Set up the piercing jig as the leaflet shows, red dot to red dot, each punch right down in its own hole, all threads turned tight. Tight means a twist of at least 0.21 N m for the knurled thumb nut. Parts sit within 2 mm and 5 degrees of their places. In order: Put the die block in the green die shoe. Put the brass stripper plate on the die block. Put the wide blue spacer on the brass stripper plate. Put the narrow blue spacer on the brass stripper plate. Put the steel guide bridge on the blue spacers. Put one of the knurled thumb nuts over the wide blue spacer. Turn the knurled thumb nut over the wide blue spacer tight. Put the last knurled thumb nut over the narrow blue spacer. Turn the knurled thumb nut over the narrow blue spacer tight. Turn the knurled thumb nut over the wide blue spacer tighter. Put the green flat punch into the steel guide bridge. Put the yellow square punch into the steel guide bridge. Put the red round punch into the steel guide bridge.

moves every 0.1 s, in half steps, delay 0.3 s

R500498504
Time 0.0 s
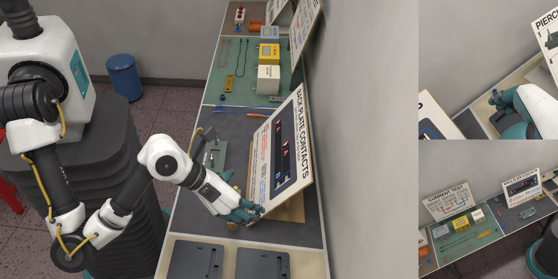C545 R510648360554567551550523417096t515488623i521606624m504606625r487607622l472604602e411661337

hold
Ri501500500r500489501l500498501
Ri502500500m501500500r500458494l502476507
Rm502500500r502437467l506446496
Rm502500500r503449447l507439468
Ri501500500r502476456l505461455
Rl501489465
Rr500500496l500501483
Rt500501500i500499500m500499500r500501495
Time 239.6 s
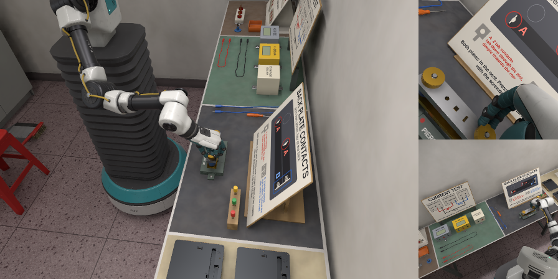C545 R488693432501600500600499495019t513532623i525564625m508568626r490540561l479540555e393654471

hold
Rt511529487m496475488r500501498l500501498
R490496502499502502500
R492496502499516502500r500501498l500501499
R494496503499536502500
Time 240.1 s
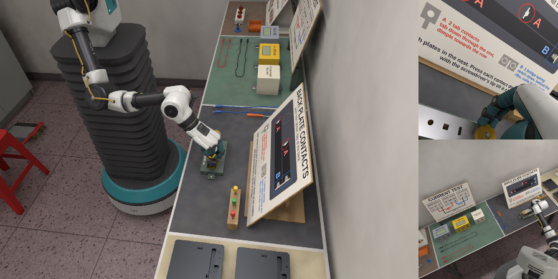C545 R488693433501600500591499459019t512532623i525563625m509569627r490541558l478540553e393658475

R495496504499536502500i495480493m501478491r500501499
R494496503
R494496503500506500500
R492496502
hold
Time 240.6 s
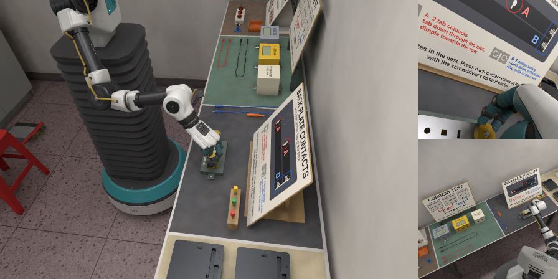C545 R488693433501600499582499443018t514533623i525565626m503567626r490542556l478542551e395660479

hold
R494496503501518503500
R494496503501538503500
R495496504499536502500t509528488i496478492m502478490r499501500
hold
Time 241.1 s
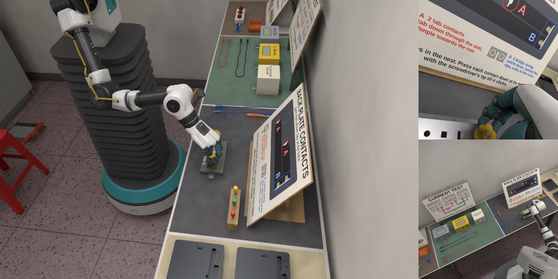C545 R488693433501600500580499440018t514533623i524565626m503567626r490542556l478542551e395660480

hold
R494496503502524501500
R493496505502542501500
R494496506499534502500
hold
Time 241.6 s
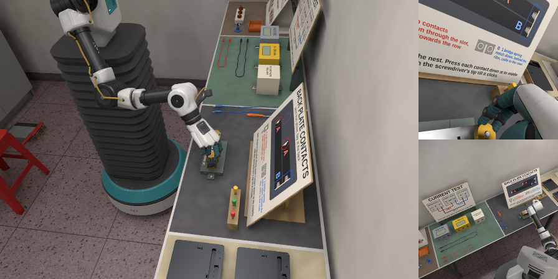C545 R489693433501600499569499427018t514533623i524565626m503566626r490543556l478542551e399661484

hold
hold
R493496505502524501500
R494496506502542501500
R494496506499534502500
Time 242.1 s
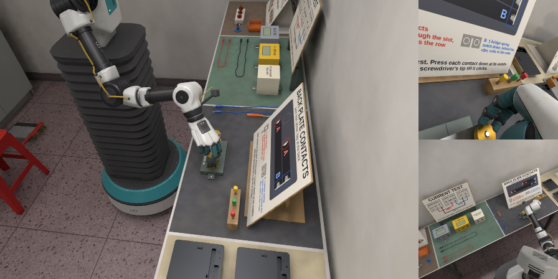C545 R489693433501600499555498416018t514533623i524565626m503566626r490543556l478542551e402662487

R494496506499516502500
hold
Rt509528488i496478491m503478489
R493496505502506501500
R494496506502524501500
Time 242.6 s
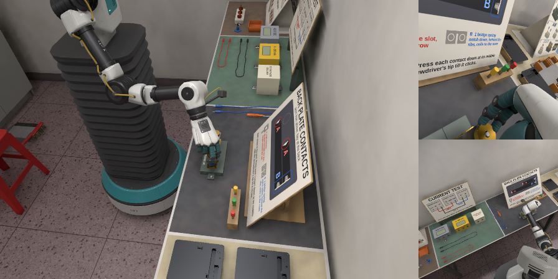C545 R489693433501600499538498407018t513533623i524565626m503566626r490543556l478542551e407661490

R496496507502538501500m498479490
R495496509499530502500
Rt512528488m498476489
R492496507502506501500
R493496505502504501500
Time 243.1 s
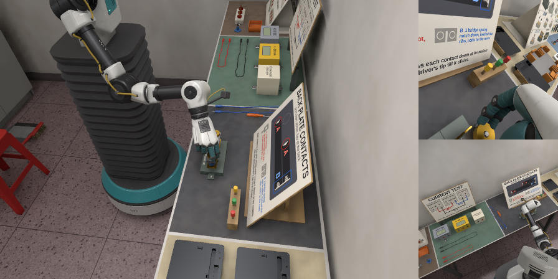C545 R489693433501600499522499402018t511533623i526564626m506568626r490543556l478542551e411660493

Rt514528488
hold
R494496508502506501500
R494496508502524501500t515528487
R494496506502540501500
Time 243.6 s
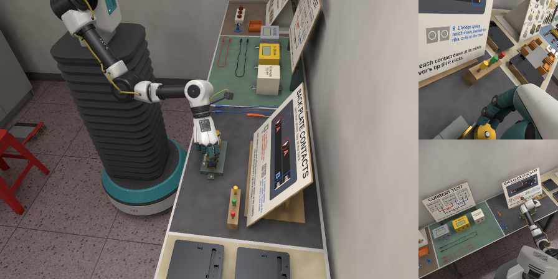C545 R489693433501600499519499402019t511533623i526564626m507568626r490543556l478542551e412660493

R495496509499532502500
R494496508499516502500t516529487i494478491
hold
hold
R494496508502524501500
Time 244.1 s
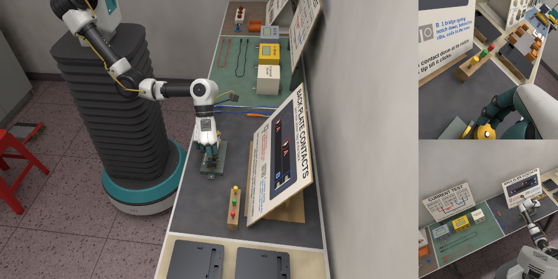C545 R490693433501600498501498400019t511533623i526564626m507568626r490543556l478542551e416657495

R494496508502542501500
R494496508502536501500t516529487i496478491m498476489
hold
hold
Rt516529487i495478491m501476488
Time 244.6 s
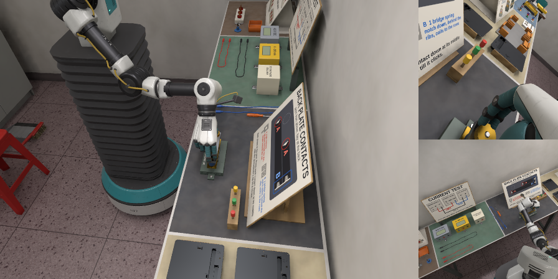C545 R490693433501600499485499401020t513532623i524564626m507568626r490543556l478542551e421654495

R494496508501508503500
R494496508501526503500
R494496508500542500500
R494496508500534500500
R492496511501518503500t500529486i497481493m502478491
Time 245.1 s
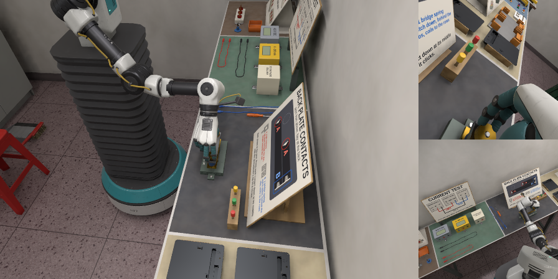C545 R490693433500600499480499402019t514532623i524564626m503567626r490543556l478542551e424652496

Rt491514493
Rt491507497
R492494516t494506498
R493492505t491497502i498492497m502487494r500499502l500499501
R493488496t491478508i500505500m502501498r501497504l501497503
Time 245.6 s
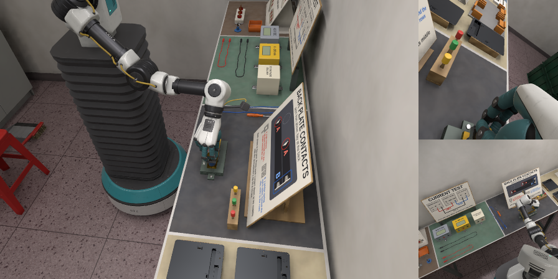C545 R490693431501600498462499407000t528554615i524560625m504564626r490543556l478542551e427649496

R494480494t489469508i501514500m501512499r500498508l501498507
R497476501t488466508i501515501m501515501r500499507
R500476500t493474503i500512501
R500476500t497489501r500500502l500500502
R498484499t500498500i499502500m500501500r500500501
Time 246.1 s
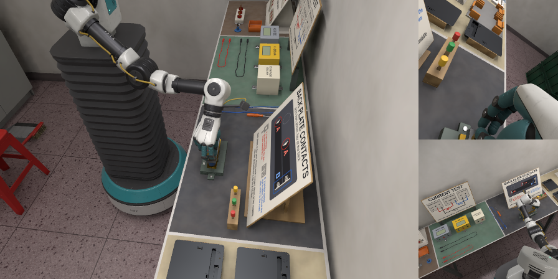C545 R489691431500600499462499408022t519532623i524568625m506569624r490540562l479539556e428647494

Rr500500501
Rm500499500
R498494504
hold
hold
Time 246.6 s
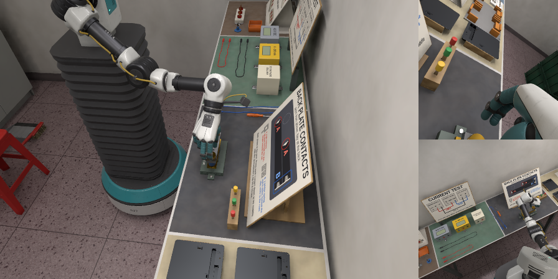C545 R490688430500600499462499408045t515517624i524576625m506577626r490540566l478539559e429646494

hold
R499496502
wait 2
R499496502
hold
R497490501498494499500
R496480500496480500500
R492474494488464501500
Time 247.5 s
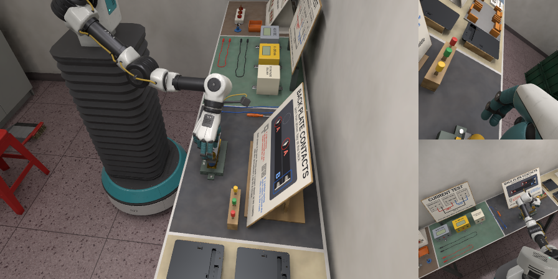C545 R490687430500600499462499408044t515517624i524576625m506576626r490540566l478539559e429646494

R490476488481446501500
R487480486478434502500
R487484486478432499500
R486484484479430498500
R486484484480430496500
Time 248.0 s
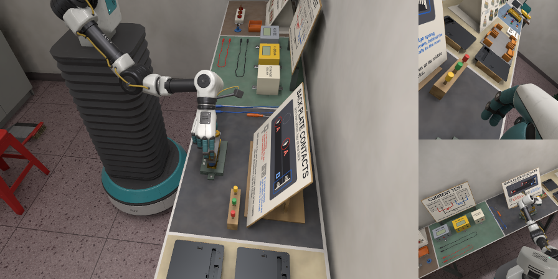C545 R488683427501599488498488401044t515517624i524576625m506576626r490540566l478539559e417656492

R486480484480430491500
R485482485482432488500
R487484486483438489500
R490486490487452491500
R494490494492470494500
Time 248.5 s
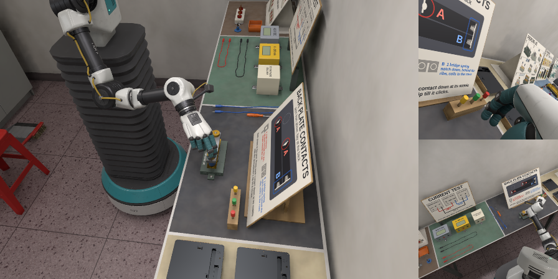C545 R486679422518595474555468423044t515517624i524576625m506576626r490540566l478539559e390662480

hold
hold
R501498503500500500500
hold
hold
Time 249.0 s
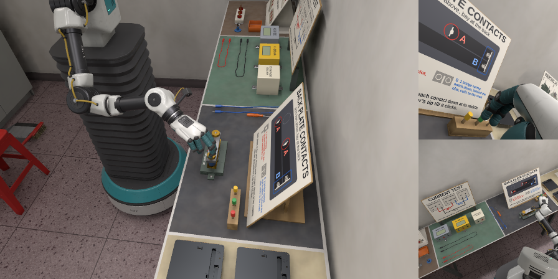C545 R485677420529592474570461441044t515517624i524576625m506576626r490540566l478539559e378658472

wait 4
Rt500499500i500502500m500500499
Rt500493501i499509501m499490495
Rt500483501i496519501m498477480
Rt500476499i495524499m499470462
Rt500478497i494520497m501479457
Ri495511497
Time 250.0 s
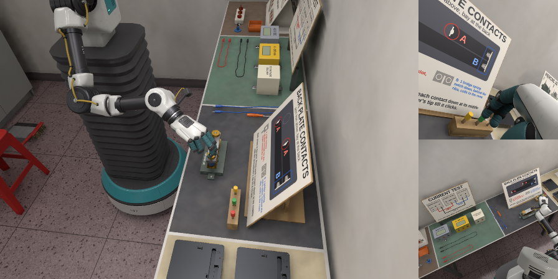C545 R485678420529592474570461441050t515510625i522586627m505564618r490540566l478539559e378658472

Rt500493499m501499488
Rm500500496
hold
hold
hold
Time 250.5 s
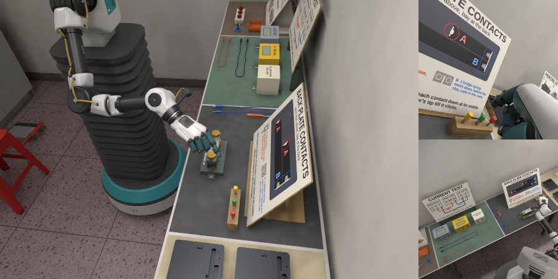C545 R485678420529592474570461441072t515487623i515606624m506544576r490540566l478539559e378658472

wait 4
B501496502
B502487506
R499500497 B505475510
B508465515
B510457518
B510453520
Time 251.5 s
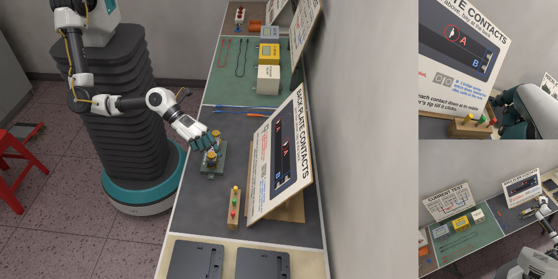C545 R486677419529592474571461442072t515488623i515606624m506544574r490540566l478539559e380658467

B511451521
B511453521
B509458519
B507465515
B505475511
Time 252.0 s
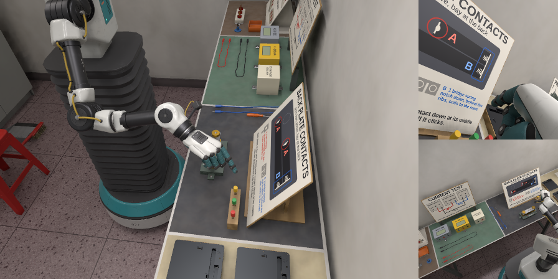C545 R499678401531592476575461446072t515488623i515606624m506544574r490540566l478539559e389658442

B503487505
hold
R497492508
hold
hold
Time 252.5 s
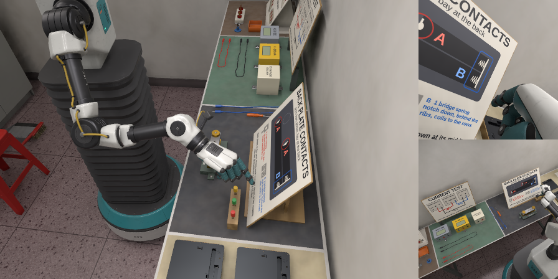C545 R507678392532592478577461450072t515488623i515606624m506544574r490540566l478539559e394658431

hold
hold
hold
hold
hold
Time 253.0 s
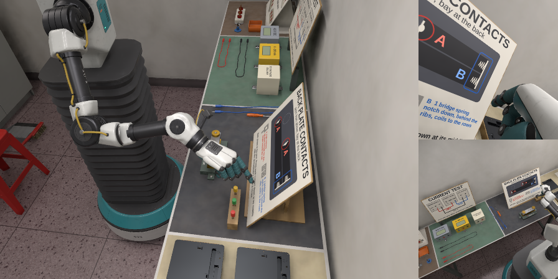C545 R506678393532592477577461450072t515488623i515606624m506544574r490540566l478539559e394658431

hold
hold
hold
hold
hold
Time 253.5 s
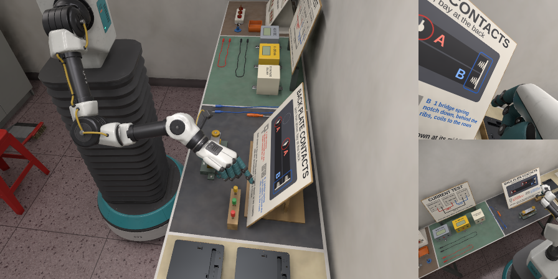C545 R506678393532592477577461450072t515488623i515606624m506544574r490540566l478539559e394658431

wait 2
R500498500502496504500t500512502i500488502
R500500497503492507500t500517502i500482502
R501502496504490508500t500515501i500484501
R499504494504490508500t500510500i500488500
R499502494506490509500t500509500i500489500
R501502496505488511500t500512500i500488500
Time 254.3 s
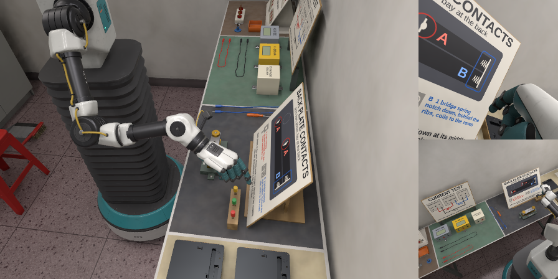C545 R506678392529594481581465453049t515503625i515589626m506544574r490540566l478539559e395656429

R502504494506486512500t500511500i500488500
R502506494507484515500t500509500i500489500
R500506493507482515500t500509500i500495500
R500506493507482515500t500499500
R500508493505484513500t501508498i501489498m500500499r500500499l501500499
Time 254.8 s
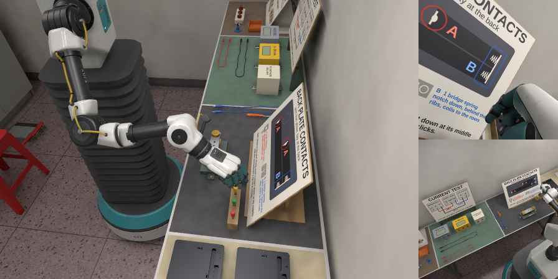C545 R506681390521597489589476461026t515518625i515572626m506544574r490540566l478539559e398653426

R500508493505484513500t500504500i500498500m501500500r500500501l501500500
R500508493505486513500t500511498i500492498m500500499r500500499l500500499
R502508494504486512500t499501500i499504500m500500501r500500501l500500501
R501510496502488511500
R500508497503488510500t500497501i499505501
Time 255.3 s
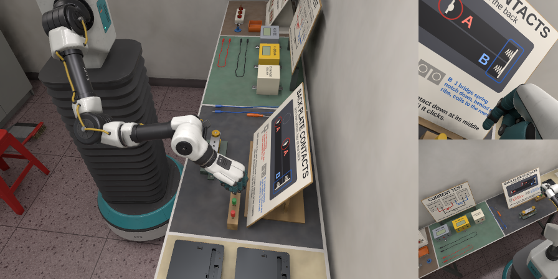C545 R506684388510599497596490474013t515526624i516565625m506544574r490540566l479539559e404649424

R498510499504490508500
R500510500501494506500
R499510502500498503500
R499510502500498503500
R497510500
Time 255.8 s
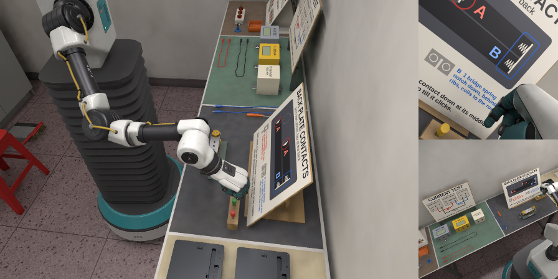C545 R507688387501600500599499483016t515525624i515569625m506544575r490540566l479539560e410647425

R499510502
hold
R499498502
hold
hold
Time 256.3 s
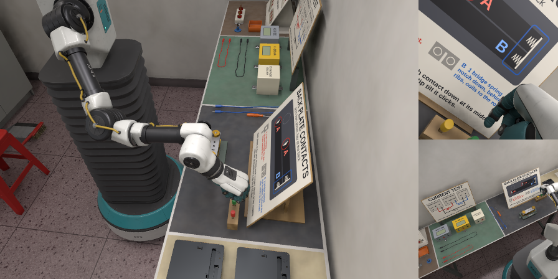C545 R507691387500600500599500484016t515525625i515569625m506544575r490540566l479539560e411648427

R495510504500498500500
R495524504
R495530504
R498524503
R498514503
hold
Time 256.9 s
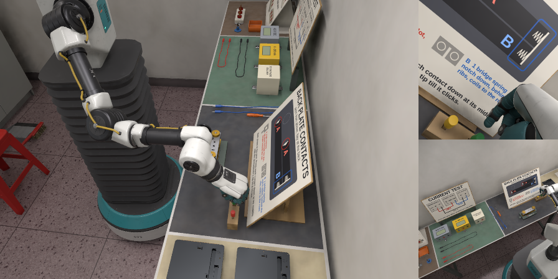C545 R506696387500600500599500485016t515525625i515569625m506544575r490540566l479539560e411649428

hold
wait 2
Rt500506500i500496500
hold
Rt500506500i500495500
Rt500505500i500495500
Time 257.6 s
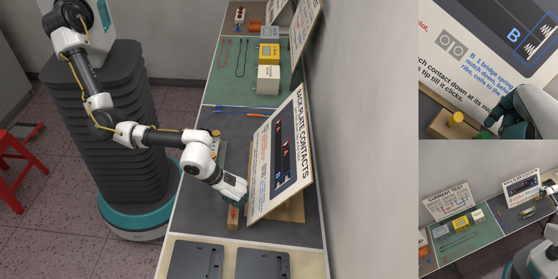C545 R506698387500600500599500485014t515526625i515568625m506544575r490540566l479539560e412649428

Rt500505500i500495500
Rt500505500i501495500
Rt500505500i501495500
Rt500503499i500497499r500500499
Rt501507497i501493497m500500497r500500497l500500498
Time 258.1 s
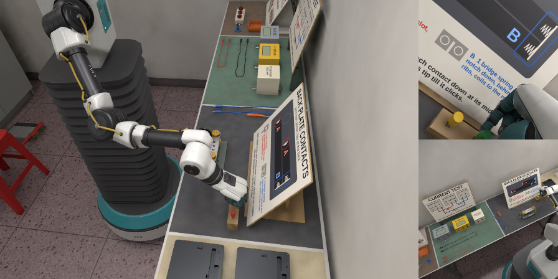C545 R506698387500600500599500485003t515535625i516561626m506544574r490540566l479539560e412649428

Rl501500497
Rt500509497i501492498m500500497r500500497
R498488503m500500497r500500497l501501497
R498478503m500500497r500500497
R497462500t501508498m500500497r500500497l500500498
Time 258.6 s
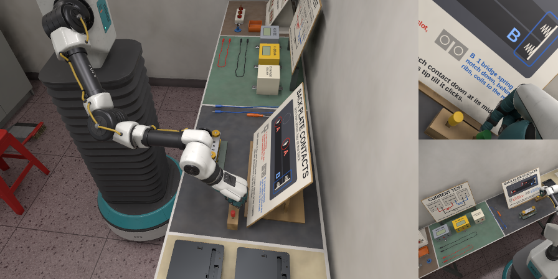C545 R506698387500600500599500485002t515535624i516560625m506544572r490540563l479539557e412649428

R497452500m500500497r500500497l500500498
R497450500
R498456503m500500497r500501498l500501498
R498470503
hold
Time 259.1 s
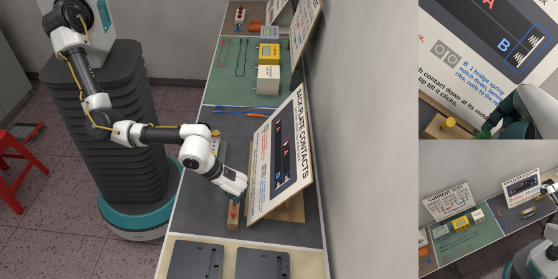C545 R506690387500600500599500485002t515535624i516560626m506544567r490540559l479540554e410647426

Rm500500499r500501499l500501499
hold
R499492502
R498472503
R496450509498500499500
R491436523495500494500
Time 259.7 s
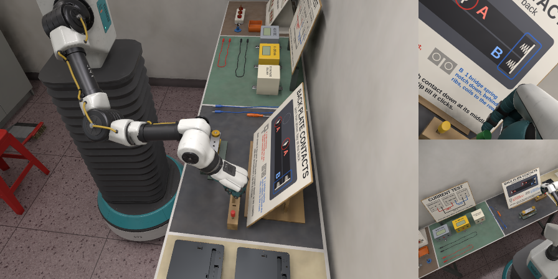C545 R506686387500600500599500485002t515535624i516560626m507544565r490542557l478541552e410646425

R483436542494500488500
R476450566491500481500
R471466587487500476500
R466482601489500478500
R466490608492498484500
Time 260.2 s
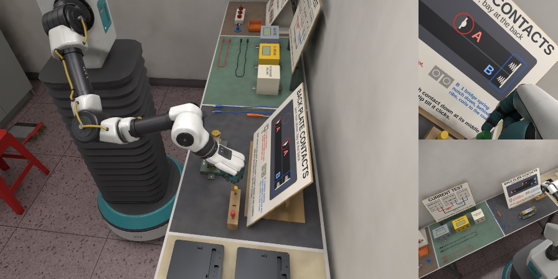C545 R503673395508600495598491485002t515535624i516560626m507544565r490542557l478541552e399644419

R467496606
R471502604503500502500
R473506601508500513500
R474510599512500521500
R479518585512500521500
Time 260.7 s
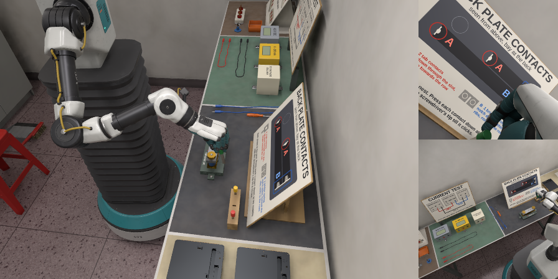C545 R495671421519598489597479486002t515535624i516560626m507544565r490542557l478541552e386653424

R485528563508498516500
R492534536505498511500
R496536517
R498522506
hold
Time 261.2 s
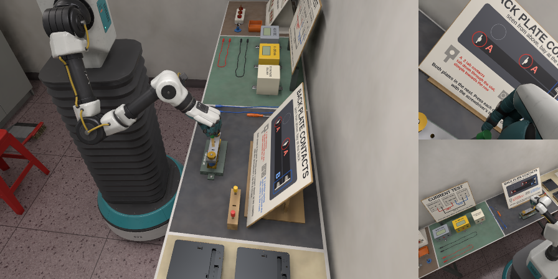C545 R490677440506600497599494485002t515536624i516560626m507544565r490542557l478541552e392667444

hold
R500498503
hold
R500498503t502508498
R502498504
R502502504
R502504504
